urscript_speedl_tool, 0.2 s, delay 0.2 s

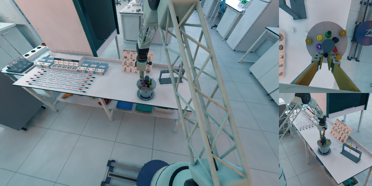R 23 729 763, 0 100 -1, -15 -1 -99, 17. Base. Camera 945, 0 78 63, 100 0 0

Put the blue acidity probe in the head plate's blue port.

speedl(in_tool([0.000, 0.000, 0.000, 0.00, 0.00, 0.00]), a=5)
rq_move(213)
set_base([0.000, 0.000, 0.00])
